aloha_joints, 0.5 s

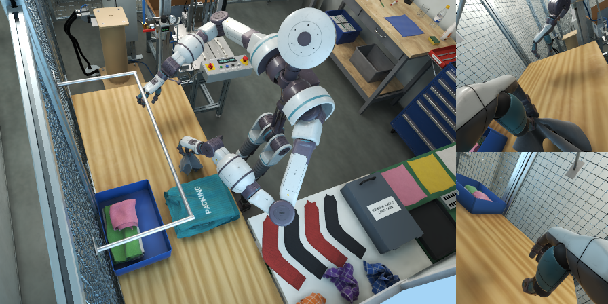R joints 23 73 -36 113 46 -30 28, 612 -383 161, 25 9 -96, 91 31 26, 52, tips 22 22 153, 30 94 155, 6 95 154. L joints 55 49 -70 125 45 -52 24, 517 14 175, 8 -12 -99, -62 77 -14, 0, tips 14 -41 153, 30 -56 153, 6 -63 156. Torso joints 568. Base. Camera 949 876 1669, -36 -44 -82, -90 39 19
[0.959, 0.848, -1.215, 2.183, 0.780, -0.911, 0.424, 0.00, 0.014, -0.041, 0.153, 0.030, -0.056, 0.153, 0.006, -0.063, 0.156, 0.404, 1.277, -0.620, 1.974, 0.801, -0.530, 0.486, 0.44, 0.022, 0.022, 0.153, 0.030, 0.094, 0.155, 0.006, 0.095, 0.154, 0.568, 0.000, 0.000, 0.000]

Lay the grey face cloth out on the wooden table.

[0.975, 0.758, -1.235, 2.100, 0.768, -0.949, 0.415, 0.00, 0.025, -0.077, 0.140, 0.029, -0.039, 0.145, 0.007, -0.050, 0.148, 0.403, 1.277, -0.620, 1.975, 0.800, -0.531, 0.488, 0.44, 0.022, 0.022, 0.153, 0.030, 0.095, 0.155, 0.006, 0.095, 0.155, 0.568, 0.000, 0.000, 0.000]
